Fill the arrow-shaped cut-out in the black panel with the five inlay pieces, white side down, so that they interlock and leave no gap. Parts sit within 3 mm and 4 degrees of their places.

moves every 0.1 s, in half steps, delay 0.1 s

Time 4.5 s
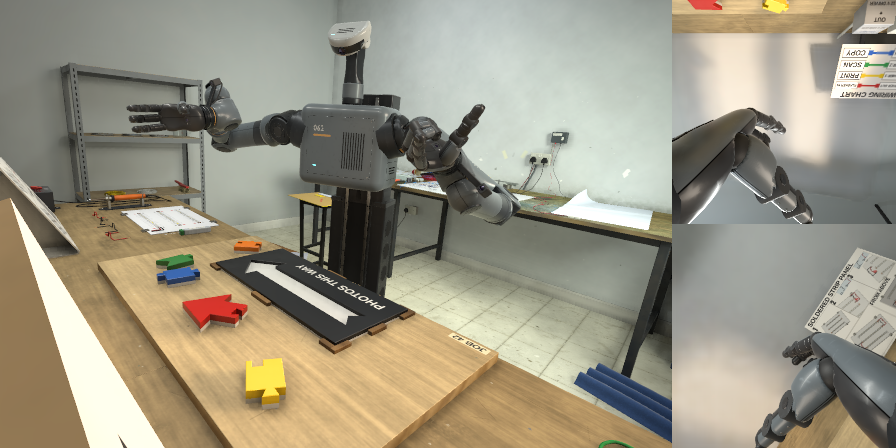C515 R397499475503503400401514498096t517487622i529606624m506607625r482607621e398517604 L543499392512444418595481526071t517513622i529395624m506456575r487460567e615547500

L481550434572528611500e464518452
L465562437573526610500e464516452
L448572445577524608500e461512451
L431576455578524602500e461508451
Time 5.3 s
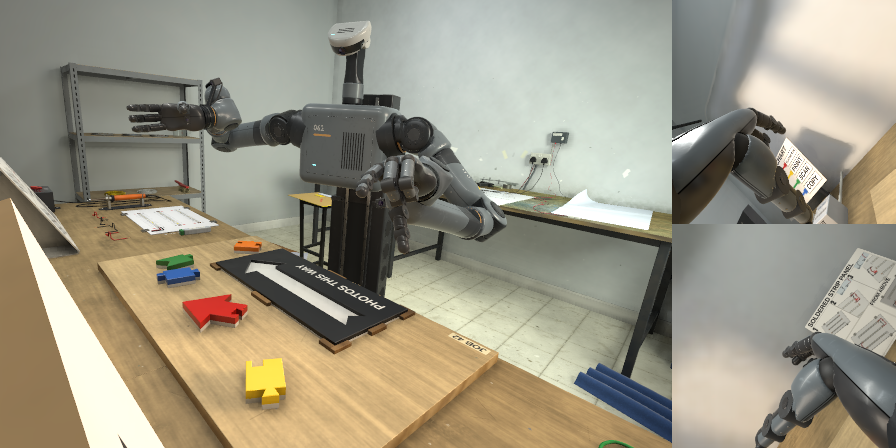C515 R397499475503503400401514498096t517487622i529606624m506607625r482607621e398517604 L514533373473563427540576551071t517513622i529395624m506456575r487460567e596552479

L395562512579510565500e462494460
L400556520578508556500e463490462
L405550529573506547500e466488467
L415544533568502539500e470488469
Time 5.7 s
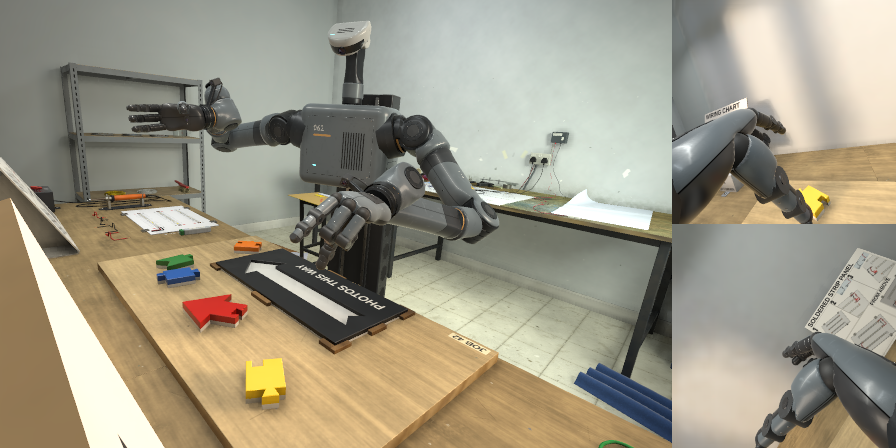C515 R397499475503503400401514498096t517487622i529606624m506607625r482607621e398517604 L490546378438573471515547587071t517513622i529395624m506456575r487460567e588550470

L423536535564502532500e472488473
L432532534558502526500e474490476
L441526533549500519500e478490478
L451520532540500513500e482490483
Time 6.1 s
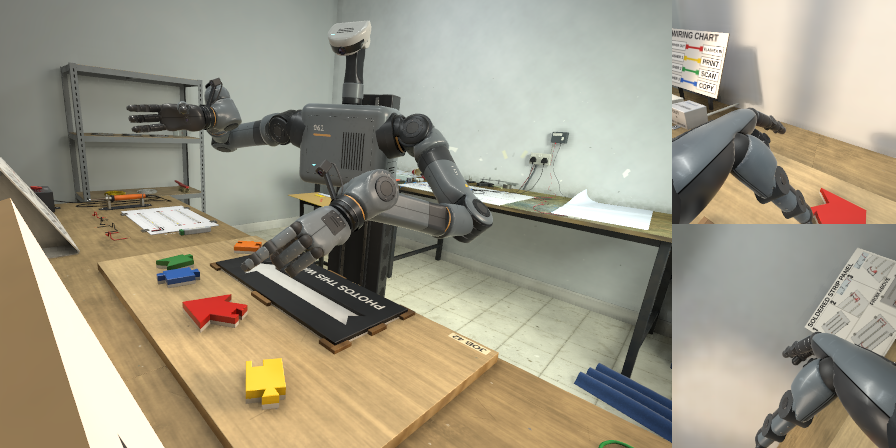C515 R397499475503503400401514498096t517487622i529606624m506607625r482607621e398517604 L474554387423564503510507599071t517513622i529395624m506456575r487460567e582548465

L463514527534500510500e485490486
L473510521525500506500e489492490
L482508513516500504500e493496492
L491504505508500502500
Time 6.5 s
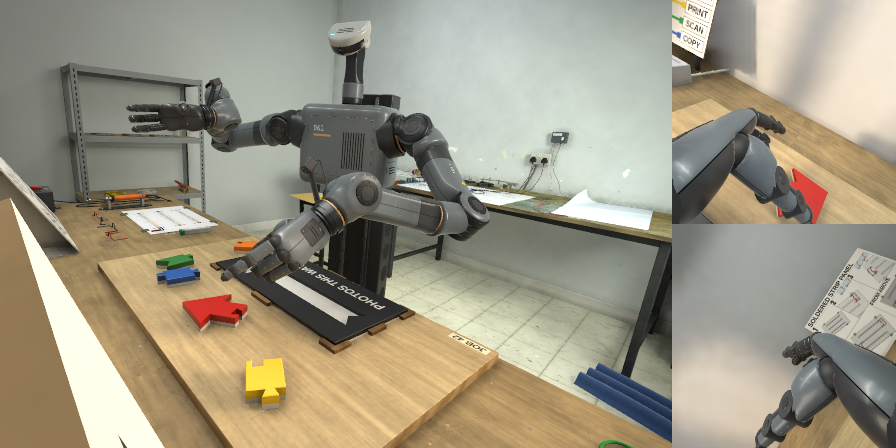C515 R397499475503502400401514498096t517487622i529606624m506607625r482607621e398517604 L467556392420558516510488599071t517513622i529395624m506456575r487460567e579547462

hold
hold
L501506502t500499500i500503501
L501514502t500494502i499512502
L500522500t500488502i498516502
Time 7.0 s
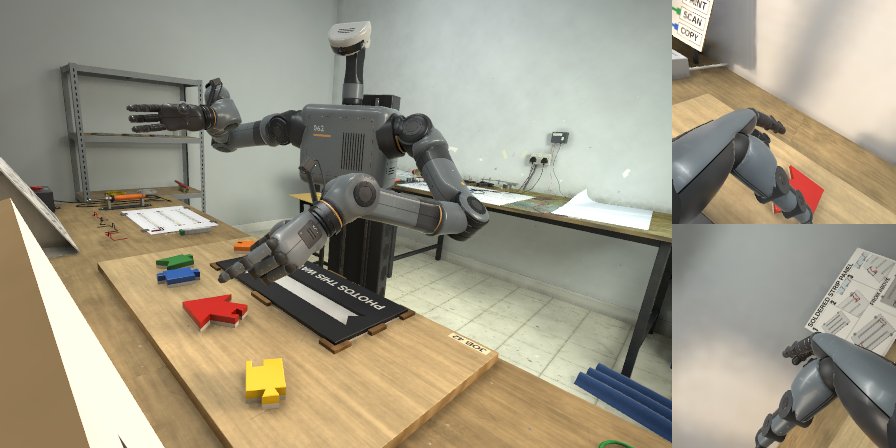C515 R397499475503502400401514498096t517487622i529606624m506607625r482607621e398517604 L467557393420558516510487599070t517513622i529397624m506456575r487460567e579547463

L500528500t500486501i499513500
L500530500t500489500i500503500
L500530500t500498500
L501530502t500492501i499510500m500500499r500500499
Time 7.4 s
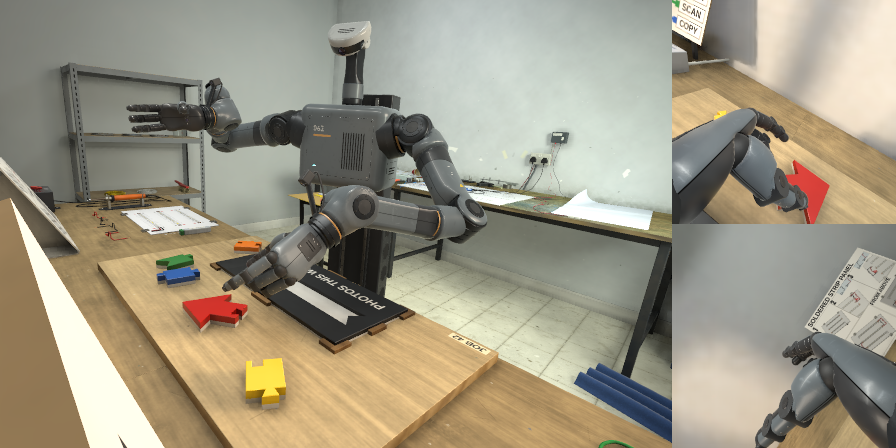C515 R397499475503502400401514498096t517487622i529606624m506607625r482607621e398517604 L467563392420558516510487599048t517498624i527410625m506456575r487460567e578550464

L501528502t500498500i500501500m500500499r500500501
L502524499t500494500i500503500r500499500
L500520500t501481498i499514498m500500497r500499498
L500516500t500502500i500500499m500500501r500500499
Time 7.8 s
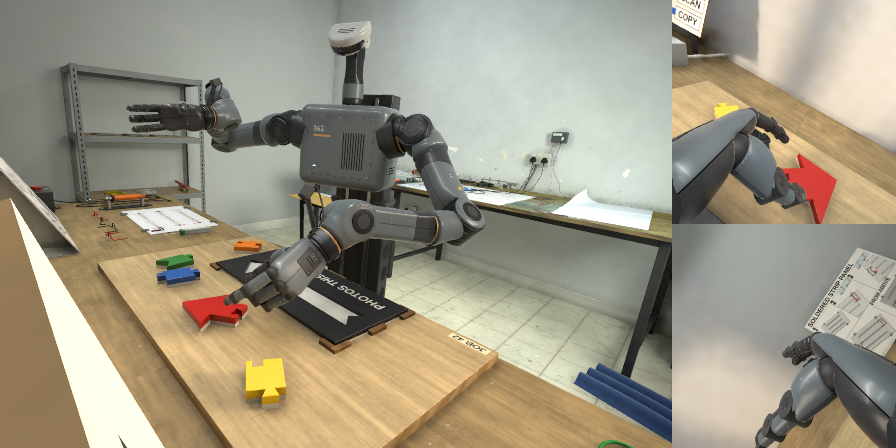C515 R397499475503502400401514498096t517487622i529606624m506607625r482607621e398517604 L467569392420558516510487599042t517493624i527414625m506456574r487460567e578551466

L500510500t500505500i501495500r500501501
L500506500t499511500m500500502
Lr500500501
hold
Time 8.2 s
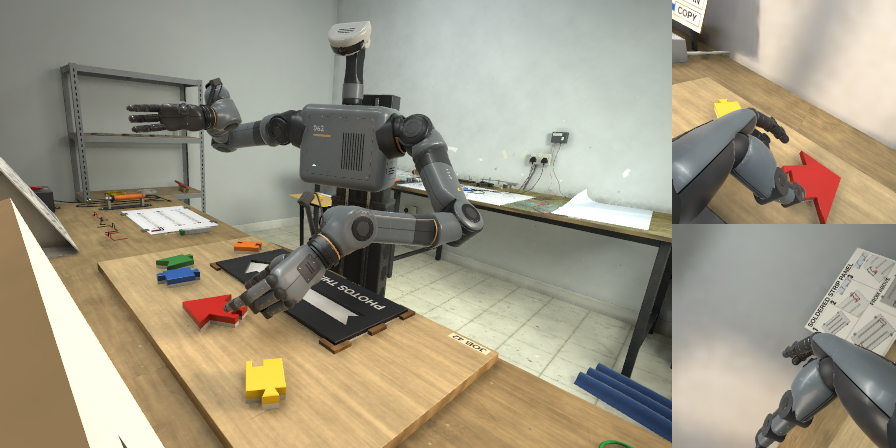C515 R397499475503502400401514498096t517487622i529606624m506607625r482607621e398517604 L467571393420558516510487599044t517494624i527412625m506456575r487460567e578552466

hold
L488500507499500494500
L476504514496500486500t500499500i500501500
L472508515497500479500t500497500i500503500
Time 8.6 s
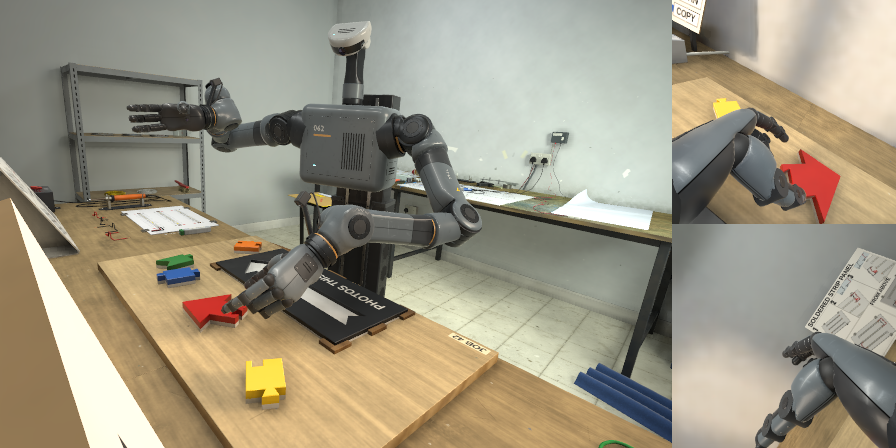C515 R397499475503503400401514498096t517487622i529606624m506607625r482607621e398517604 L464572394423562515510487599045t517495624i527412625m506456575r487460567e575552466

L473512514495498473500
L477516512494498471500t500497500i500503500
L481520511495500473500t500497500i500503500
L486520508494500478500
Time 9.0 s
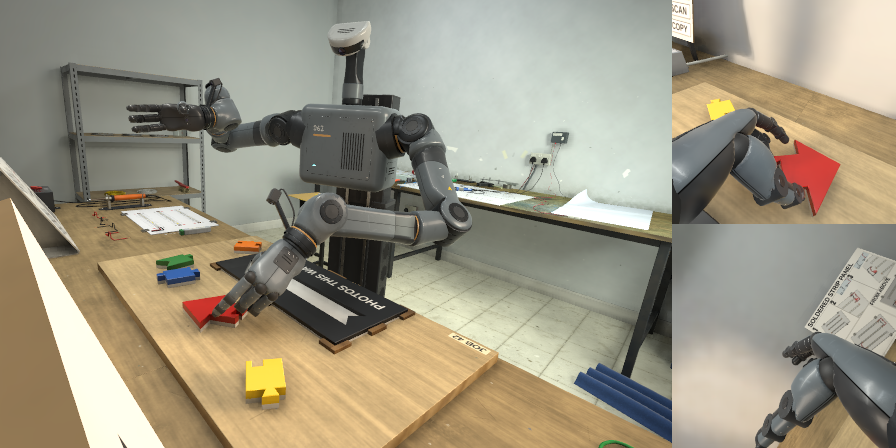C515 R397499475503502400401514498096t517487622i529606624m506607625r482607621e398517604 L460576397437577513507489599040t517492624i527416625m506456575r487460567e568551463

L493520504496500486500i500503500m500500499r500500499
L497516502499500494500t500501500i500501500m500499500r500499500e492494495
L498510501t500498500i500504500m500500501r500500501
L500504500499500498500t500497500i500504500m500500501r500500501
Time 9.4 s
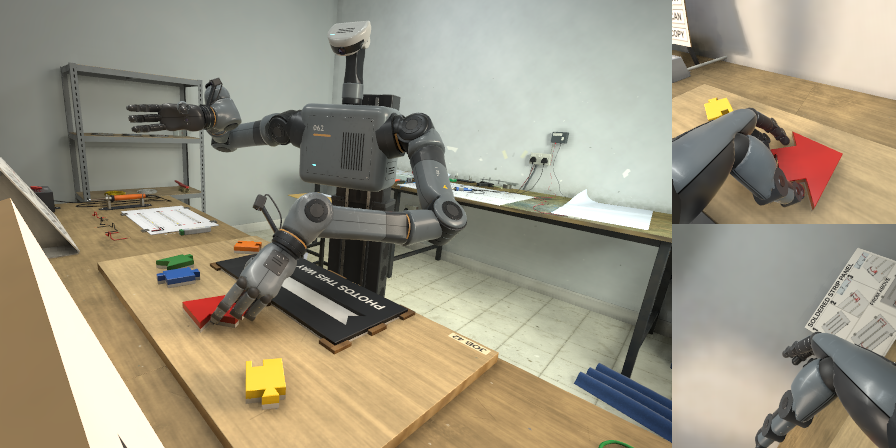C515 R397499475503502400401514498096t517487622i529606624m506607625r482607621e398517604 L459580397442581511506491599037t517491624i527418625m506456575r487459567e566550462

L500502500i500504500
Lt500497500i500505500
Lt500497500i500506500
Lt500497500i500506500
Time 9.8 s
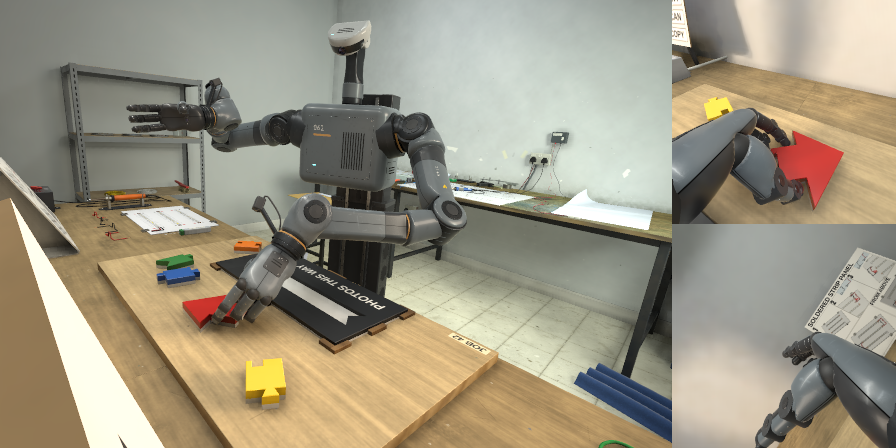C515 R397499475503502400401514498096t517487622i529606624m506607625r482607621e398517604 L458580397443581511506491599031t517487624i526424625m506456575r487460567e566550462

Lt500501500i500502500
Lt500494499i499507498m500500498r500500498
Lt501487499i499513497m500500497r500500497
L501498502t501481498i499517496
L500486504500502500500m500500497r500500497
L503474512501504502500t502481497i499518496m500500497r500500497
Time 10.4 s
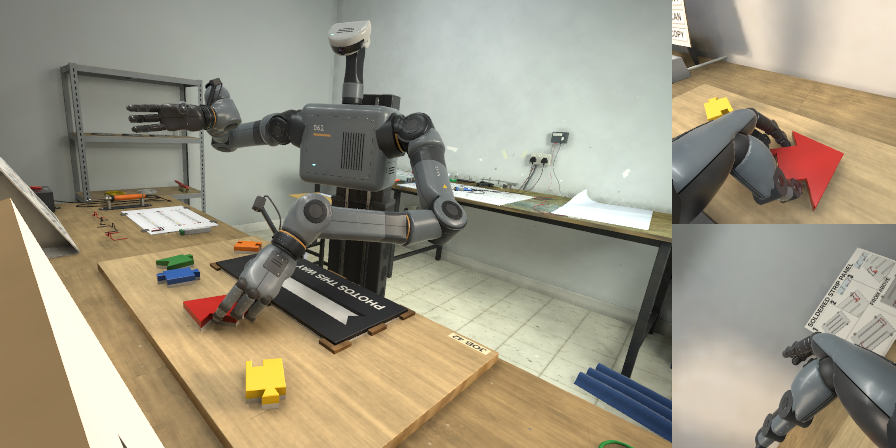C515 R397499475503502400401514498096t517487622i529606624m506607625r482607621e398517604 L459579398443581511506491599028t515486624i526427625m506456572r487460564e566550462

L508466533501512502500m500500497r500500497
L511466554501520502500t504482497m500500497r500500497
L517472574501528502500m500500497r500500497
L517480590502536503500e557492510
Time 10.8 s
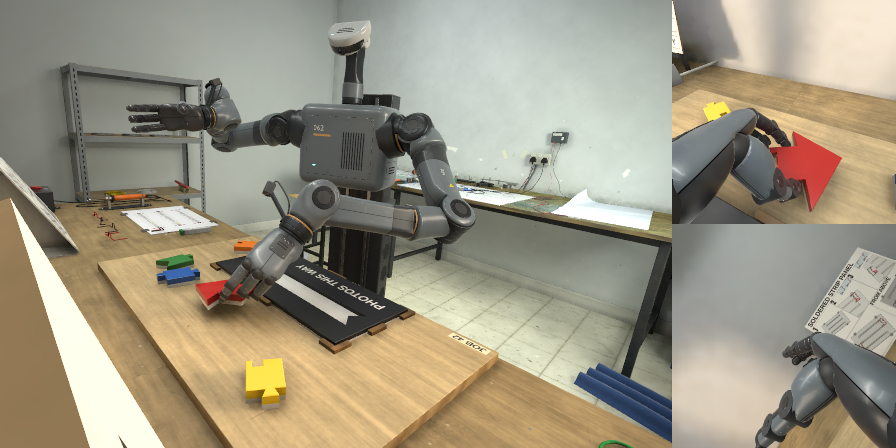C515 R397499475503502400401514498096t517487622i529606624m506607625r482607621e398517604 L461572409444581519520491598028t515485623i526426625m506456568r487460560e574549463

L518488596502538503500m500500497r500499497e558490512
L518494596502538503500e555490514
L518500596502538503500e549490515
L517506595502538503500t504483498m500499498r500499499e544488515
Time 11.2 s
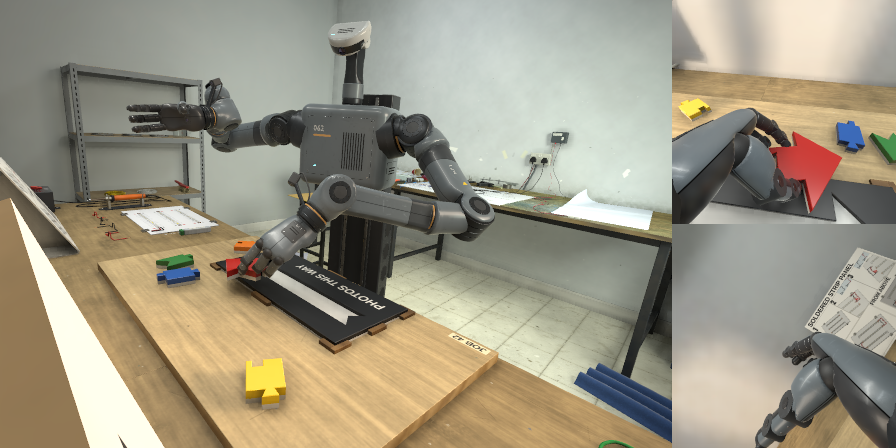C515 R397499475503502400401514498096t517487622i529606624m506607625r482607621e398517604 L465571431450579534547491588028t515485623i526426625m506456566r487459557e586547466

L515512582504532502500
L513516564504526502500
L508518544504518502500
L506516525503510501500
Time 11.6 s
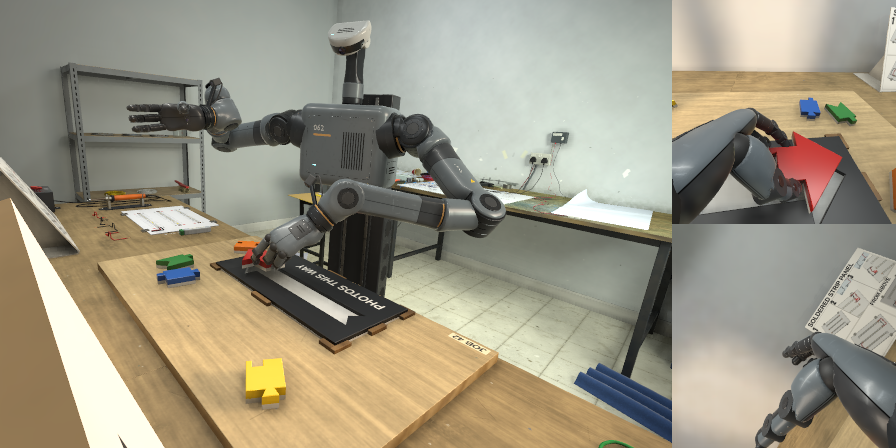C515 R397499475503502400401514498096t517487622i529606624m506607625r482607621e398517604 L468574446456578545563491577029t515486624i526427625m506455564r487458557e592546469

L502508511t505482497m500500499
hold
hold
hold
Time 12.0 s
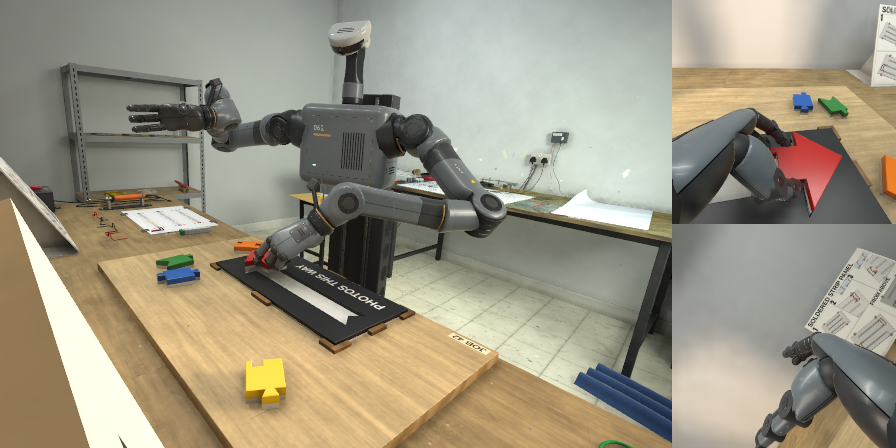C515 R397499475503502400401514498096t517487622i529606624m506607625r482607621e398517604 L468575447457578546564491576029t517486623i526427625m506455563r487458557e592546469

L502502499502500503500
L502506499506500506500
L504508500508498505500
L503508501
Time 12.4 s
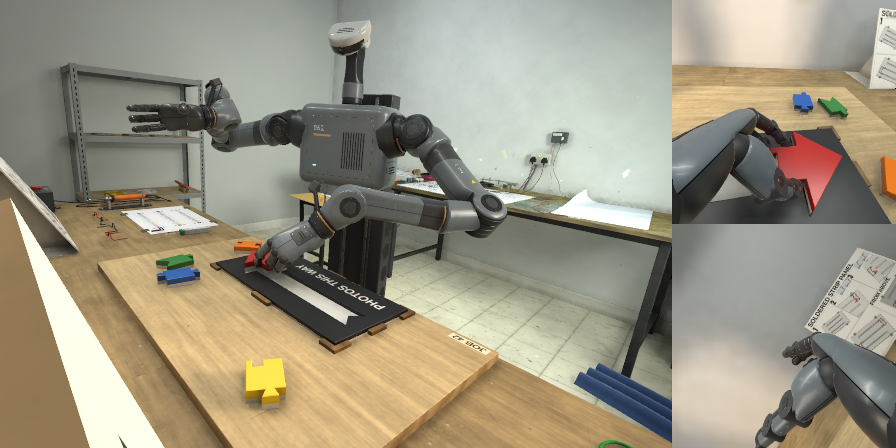C515 R397499475503502400401514498096t517487622i529606624m506607625r482607621e398517604 L469576447454575548564490576029t517486623i526427625m506455563r487458557e593546470

L500510500
L498510501
L500508500
hold
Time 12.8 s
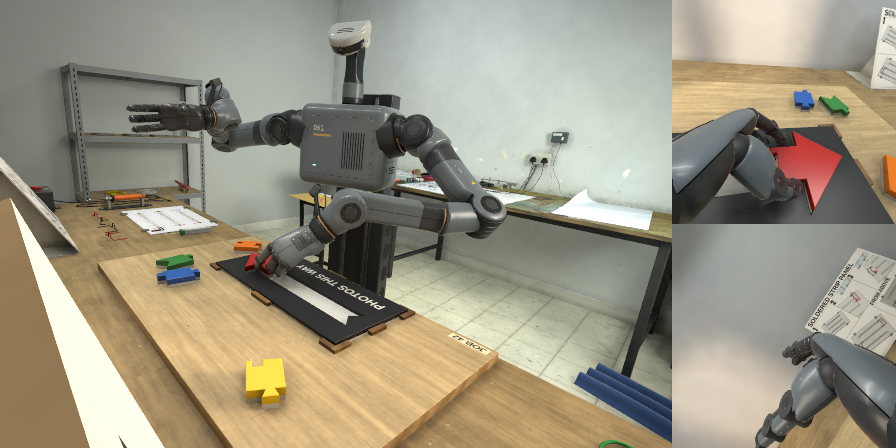C515 R397499475503502400401514498096t517487622i529606624m506607625r482607621e398517604 L469578447454574549564490576029t517486623i526427625m506455563r487458557e593547471

hold
hold
L500500500t501491499i499509498
Lt500501500i500501500
L500498500i500499500
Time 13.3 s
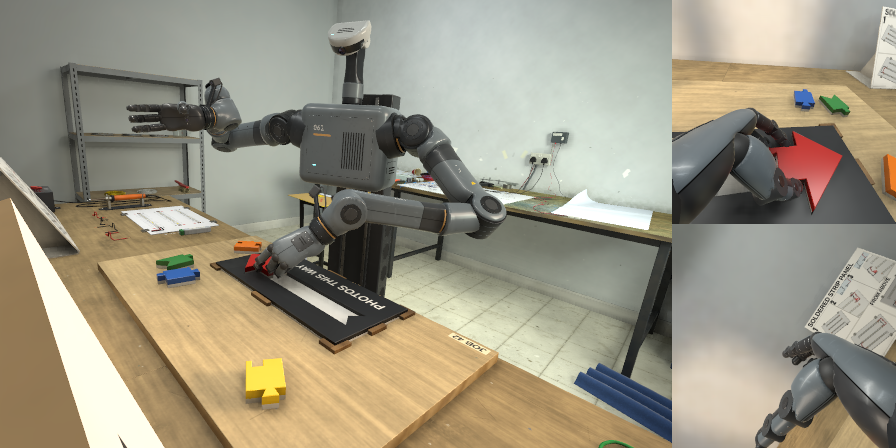C515 R397499475503502400401514498096t517487622i529606624m506607625r482607621e398517604 L469578447454574549564490576029t517486623i526426625m506455563r487458557e593547471

L500492500t500501500i500498500
L501480495497502499500t500501500i500498500
L502470487496502498500t500502500i500498500
L504462467493504492500t501507500i501491500m500501504r500501504
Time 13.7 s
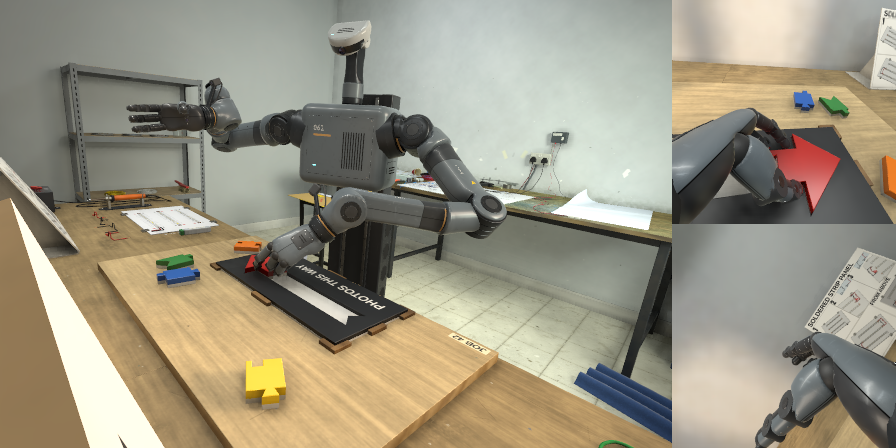C515 R397499475503502400401514498096t517487622i529606624m506607625r482607621e398517604 L469575446455575548564490576032t516488623i526424625m506455563r487458557e593546469

L508458444487508487500t500509500i501488500m500502507r500502506
L509460422481512484500t500506500m500501508r500502506
L511468409477514481500t500502500m500500507r500501505
L512476404475514482500i500499500m500499505r500500504
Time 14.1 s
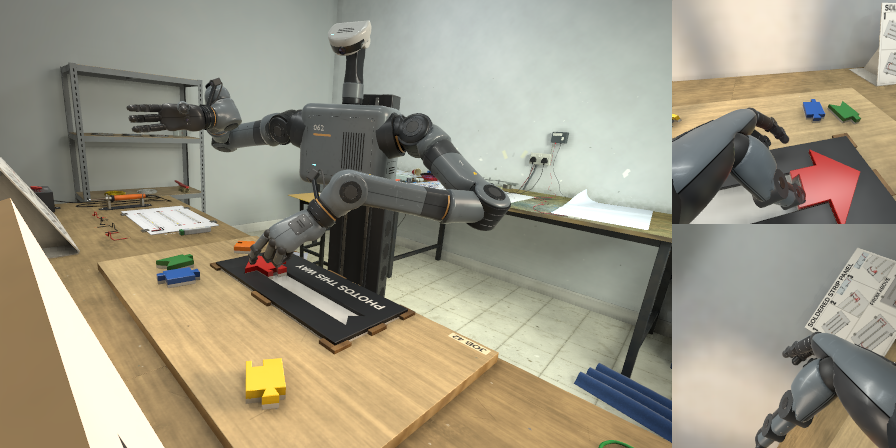C515 R397499475503502400401514498096t517487622i529606624m506607625r482607621e398517604 L471568432466585541569492572045t517496624i527412625m506457570r487460563e588536459

L512482404475514482500
L510486405473514482500r500500502
L512490404471514483500m500500501
L512496404472514484500
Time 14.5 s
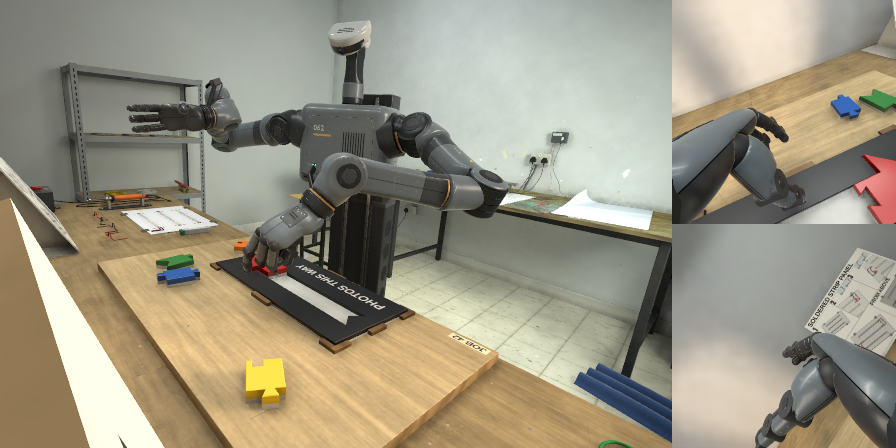C515 R397499475503502400401514498096t517487622i529606624m506607625r482607621e398517604 L474565410483595526576496565045t517496624i527412625m506456574r487460566e581529452

L512496404472514484500
L513498406472514484500
L513500406470514485500
L513504406468516486500
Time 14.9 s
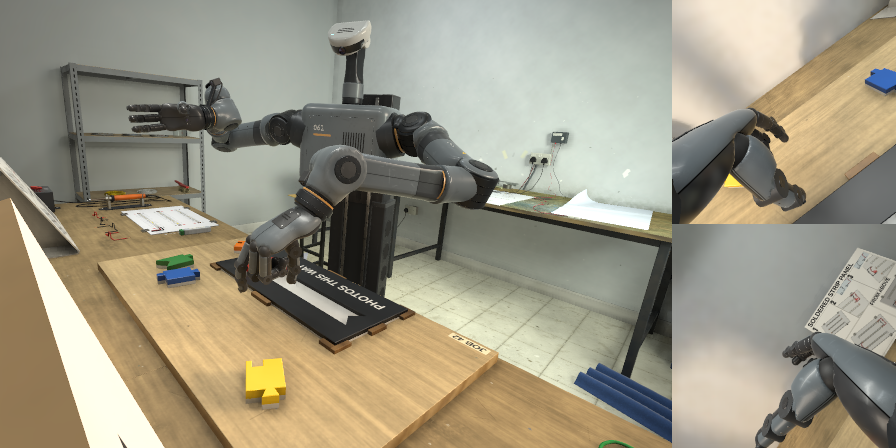C515 R397499475503503400401514498096t517487622i529606624m506607625r482607621e398517604 L477565388496600507582499557045t517496624i527412625m506456575r487460567e572524448

L513506406469516488500e465482488
L513510406469514491500e463486489
L513510408469512491500e461490493
L513512420472512491500
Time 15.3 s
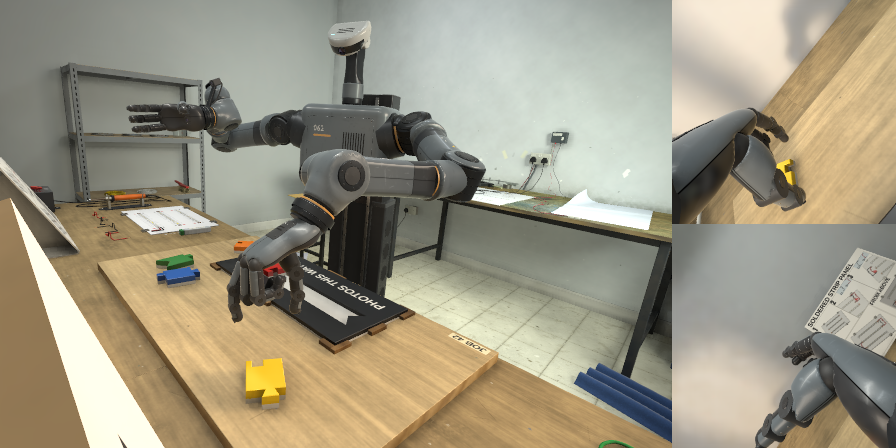C515 R397499475503503400401514498096t517487622i529606624m506607625r482607621e398517604 L480566367505599485588503547045t517496624i527412625m506456575r487460567e563521446

L511512433475510494500
L506512452482508497500
L503512470489504497500
L502508485493502500500
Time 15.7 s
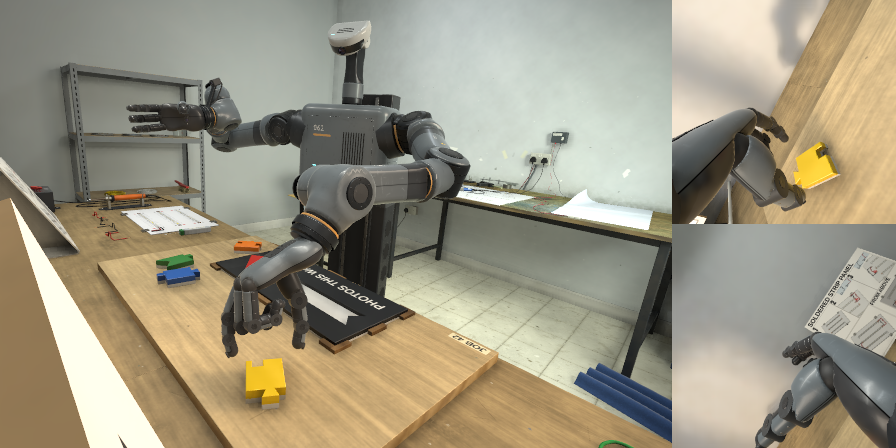C515 R397499475503503400401514498096t517487622i529606624m506607625r482607621e398517604 L482569353507595469592506539045t517496624i527412625m506456575r487460567e556520445

hold
hold
hold
L497500511t500498500i500502500
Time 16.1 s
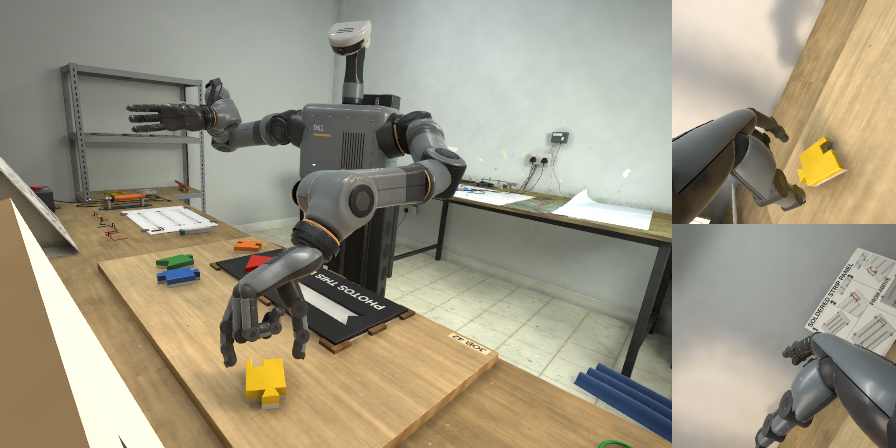C515 R397499475503502400401514498096t517487622i529606624m506607625r482607621e398517604 L482569352507594467592506539045t517496624i527412625m506456575r487460567e556520445

L494504520502502499500t500496500i500504500
L496524516t500496500
L498542508t500496500i500503500
L499542503t500498500i500502500
